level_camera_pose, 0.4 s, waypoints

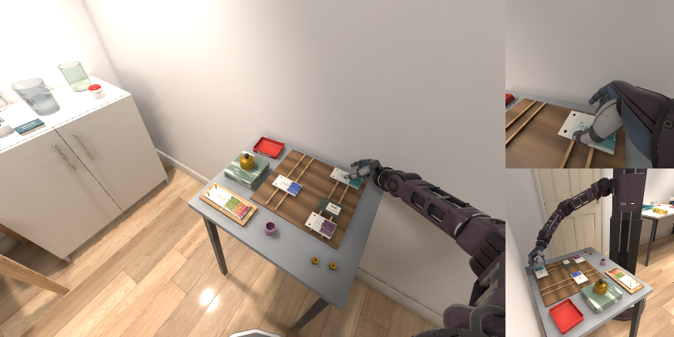R 344 553 511, -59 70 41, 58 0 81, 37, tips 13 5 104, 13 73 105, 5 37 63, -8 34 56, -18 33 50. Base. Head -10 47. Camera 1387, 0 73 69, 100 0 0
R586638378441570541558500581037t500500500i500500500m500500500r500500500l500500500 B500500500 E500500

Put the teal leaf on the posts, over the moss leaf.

R586642377t500499500i500501500
